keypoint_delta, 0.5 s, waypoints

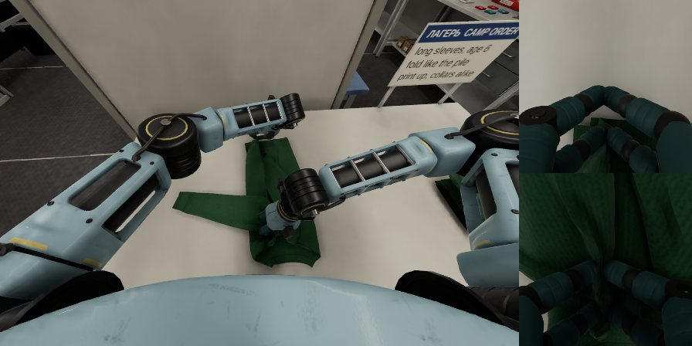R 37 501 136, -21 98 -2, 97 21 10, 0, tips 19 -10 129, 19 6 128, -19 7 128, -19 -9 129. L -9 476 487, -41 80 45, 91 36 19, 0, tips 19 4 131, 19 -5 132, -19 -7 130, -19 8 130. Base. Head 0 57. Camera 528, 0 84 54, 100 0 0

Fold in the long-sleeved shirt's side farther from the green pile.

R500500500495499500504501500t500519490i500473482m500472482r500529481 L517514500488495502489493502t500475484i500538471m500532477r500468478 B500500500
